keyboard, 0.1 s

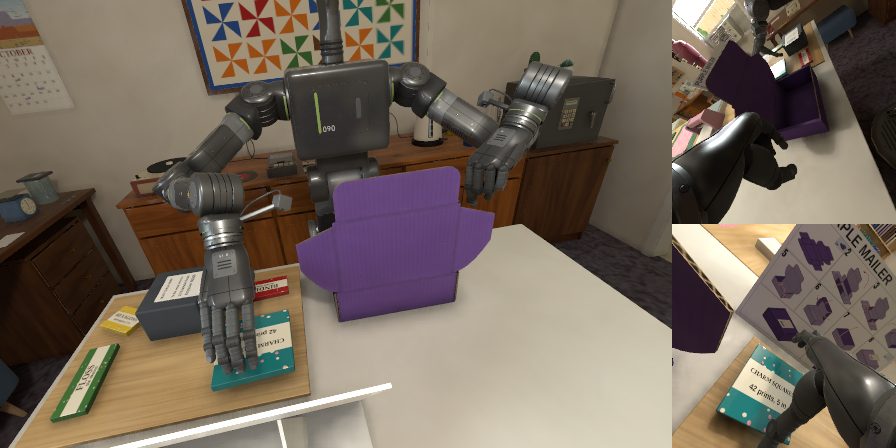R -176 379 358, 0 100 0, 21 0 -98, 96, tips 15 -34 108, 21 128 109, 4 128 110, -13 129 106, -30 124 85. L 268 292 575, 0 100 0, 87 0 49, 14, tips 15 -27 125, 15 -67 125, 6 -43 74, -10 -40 66, -21 -39 60. Base. Camera 458, -5 49 87, 99 10 0

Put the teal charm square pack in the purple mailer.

R> f10 L> x1
